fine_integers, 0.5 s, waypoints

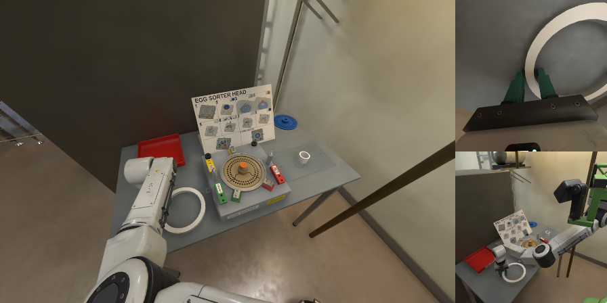R 869 238 837, -1 -1 -100, -78 -62 1, 31. Base. Camera 509 154 1444, 57 -35 -75, -52 -85 0
86912,23826,83708,28238,-13592,-39,3074,0,0,0

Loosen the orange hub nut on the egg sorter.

86721,21599,92708,27280,-15457,50,3974,36,-50,-1
